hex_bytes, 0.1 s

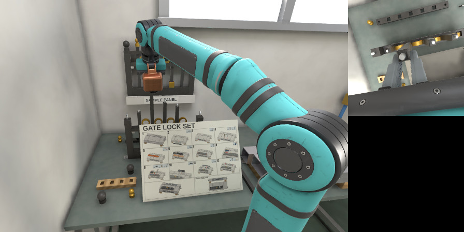R -91 231 748, -5 95 31, 99 0 14, 16. Base. Camera 615, 1 44 90, 100 -3 0

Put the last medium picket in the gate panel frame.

7D0803883800800800F20800800800
